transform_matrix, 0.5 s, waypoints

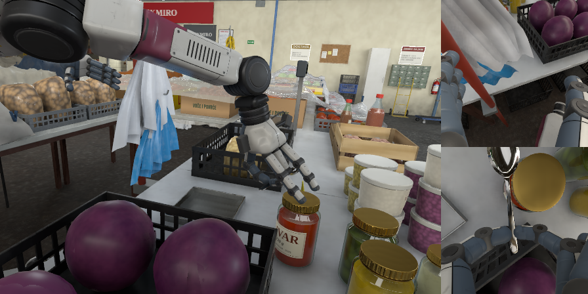R 709 -464 176, 30 -11 -95, 22 -96 18, 1, tips 0 -13 128, 23 91 138, 0 7 131, -23 91 139. L 407 58 338, 39 -80 -46, -92 -39 -11, 126, tips 0 76 145, 23 -74 147, 0 -74 147, -23 -74 147. Camera 348 -906 421, 45 85 -29, 89 -45 6
right matrix: 0.929 0.219 0.298 0.709 0.261 -0.959 -0.108 -0.464 0.262 0.178 -0.948 0.176; gripper: 0.001; thumb: 0.000 -0.013 0.128; index: 0.023 0.091 0.138; middle: 0.000 0.007 0.131; ring: -0.023 0.091 0.139
left matrix: 0.088 -0.915 0.393 0.407 -0.462 -0.387 -0.798 0.058 0.882 -0.112 -0.457 0.338; gripper: 0.126; thumb: 0.000 0.076 0.145; index: 0.023 -0.074 0.147; middle: 0.000 -0.074 0.147; ring: -0.023 -0.074 0.147

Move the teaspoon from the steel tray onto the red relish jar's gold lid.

right matrix: 0.942 0.140 0.305 0.721 0.189 -0.972 -0.138 -0.505 0.277 0.188 -0.942 0.171; gripper: 0.000; thumb: 0.000 -0.010 0.127; index: 0.023 0.090 0.138; middle: 0.000 0.004 0.129; ring: -0.023 0.095 0.136
left matrix: 0.088 -0.915 0.393 0.407 -0.462 -0.387 -0.798 0.058 0.883 -0.111 -0.457 0.338
